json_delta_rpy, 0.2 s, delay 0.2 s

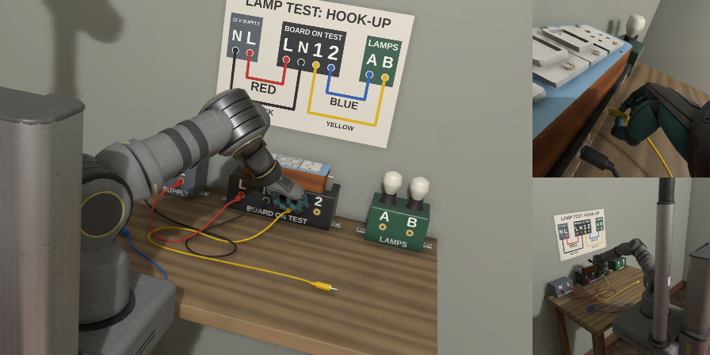R 642 -177 36, 43 2 -90, -3 -100 -3, 1, tips 12 29 90, 15 48 91, 5 38 53. Base. Camera -638 -376 596, 92 19 -35, 25 -96 13

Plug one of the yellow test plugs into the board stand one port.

{"arm": {"position": {"x": 1.5, "y": 0.6, "z": 1.7}, "grip": 0.00}}
